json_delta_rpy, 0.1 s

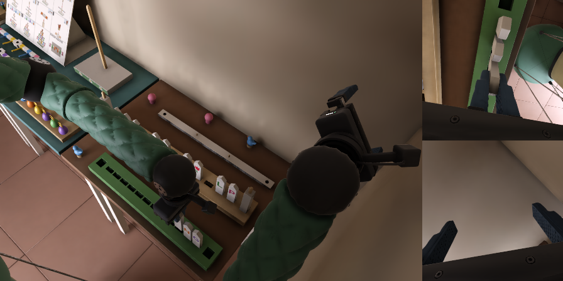R 705 -357 498, 95 -1 -32, -21 -77 -61, 110. L 475 -118 133, 0 0 -100, -100 0 0, 11. Camera 257 -351 919, 47 33 -82, 63 -78 5

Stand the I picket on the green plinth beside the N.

{"right": {"position": {"x": -0.3, "y": 0.0, "z": 0.2}}, "left": {"position": {"x": -0.4, "y": 0.0, "z": -9.7}, "grip": 0.00}}
